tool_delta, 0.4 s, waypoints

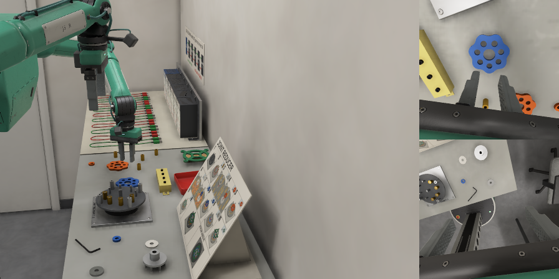R -268 333 1112, 0 100 0, 6 0 -100, 110. L -306 737 1665, 0 100 -1, -96 0 29, 30. Base. Camera 843, 0 37 93, 100 -1 0

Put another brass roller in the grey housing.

R500499500 L390513528500500500500 B500500500
